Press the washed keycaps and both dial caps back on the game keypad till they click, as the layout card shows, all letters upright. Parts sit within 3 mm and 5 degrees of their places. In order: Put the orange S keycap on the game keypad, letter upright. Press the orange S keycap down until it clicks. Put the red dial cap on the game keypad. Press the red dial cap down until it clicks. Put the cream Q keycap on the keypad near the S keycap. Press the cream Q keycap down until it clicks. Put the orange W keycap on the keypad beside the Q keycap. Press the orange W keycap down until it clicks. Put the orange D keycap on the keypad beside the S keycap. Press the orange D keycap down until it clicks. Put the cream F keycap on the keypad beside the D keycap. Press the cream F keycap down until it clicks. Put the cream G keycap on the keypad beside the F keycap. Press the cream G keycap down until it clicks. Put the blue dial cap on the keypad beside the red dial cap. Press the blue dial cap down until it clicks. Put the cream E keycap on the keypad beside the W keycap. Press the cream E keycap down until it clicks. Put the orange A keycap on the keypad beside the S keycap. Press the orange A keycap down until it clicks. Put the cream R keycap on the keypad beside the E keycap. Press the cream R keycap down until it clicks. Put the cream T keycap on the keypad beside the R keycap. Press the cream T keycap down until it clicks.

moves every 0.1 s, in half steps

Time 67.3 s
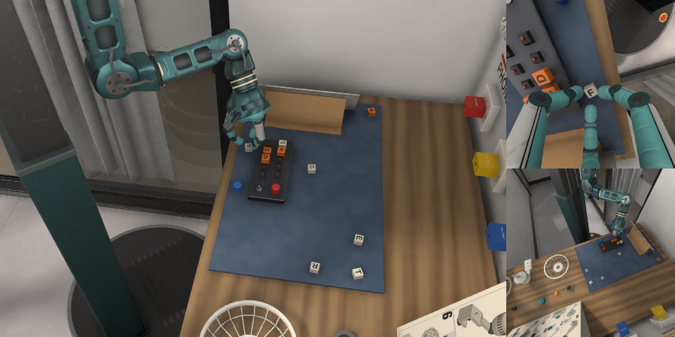C548 R496722471500600500445500583025t500479653i518510653m482510653e428657455

R500522500
R502516501
R502510501t500503500i497499500m503498500
Rt500505500i496497500m505497500
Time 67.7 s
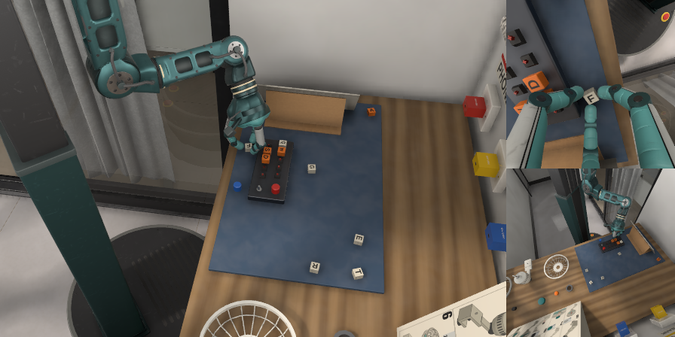C548 R496726471500600500445500584025t500479653i518510653m482510653e429657455

R500502500t500505500
Rt500501500i495497500m501500500
Rt500503498i496498498m504497497
Rt500507497i492496496m509495495
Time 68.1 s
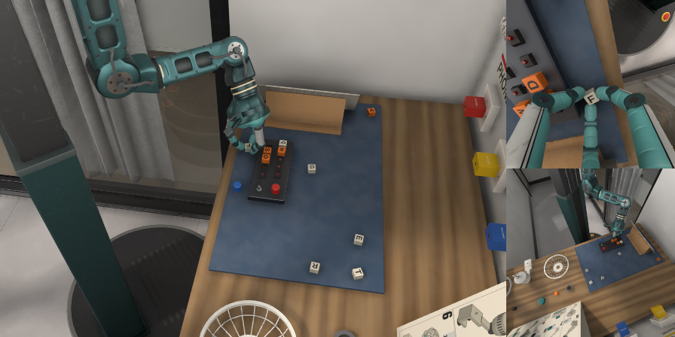C548 R496726471500600500445500583019t500482653i515509653m485509653e429657455

Rt500506497i495497496m508496496
Ri495497497
Rt500505498
hold
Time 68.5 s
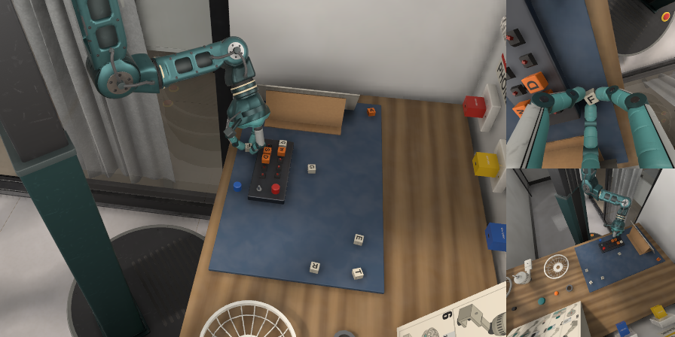C548 R496726471500600500445500583018t500483652i515508652m485509652e429657455

hold
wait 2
R498498499
hold
hold
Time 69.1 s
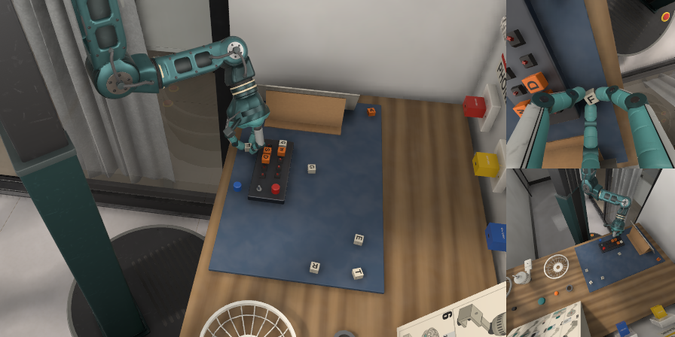C548 R496726471500600500445500583018t500482653i515508652m485509652e429657455

hold
R500482500501500496500
R501466498504506491500
R498460495509532476500
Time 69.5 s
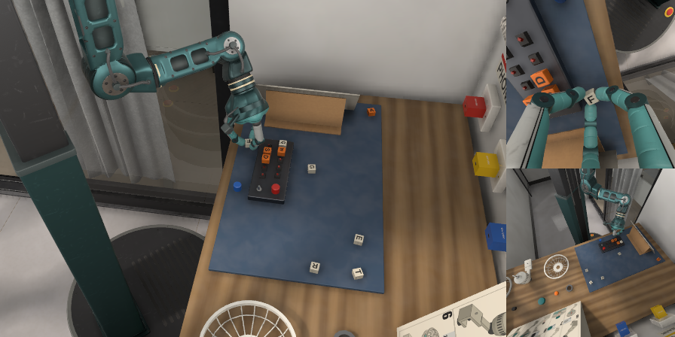C548 R496721470505600502449501586018t500482653i515508652m485509652e427657454

R497464490517560462500
R501472487525580458500
R503480486531588463500t500506498m507495497
R503488486537590471500t500507497i494496497m508494496
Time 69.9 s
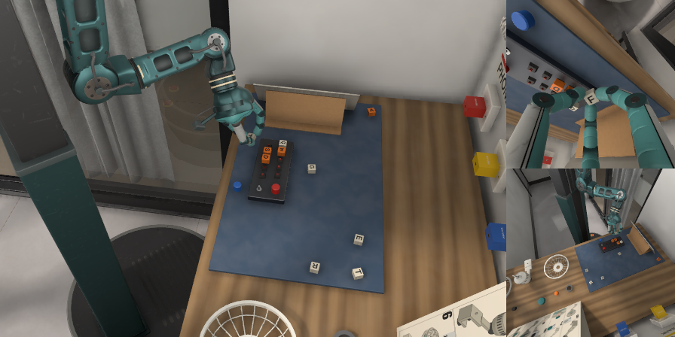C548 R497715468537593507505490599018t500483653i515508652m485509653e419656449

R505492487541590477500i493496497m509494496
R508494486545590483500m509494496
R506494485547590490500m508494496
R506496485550590498500m508494496
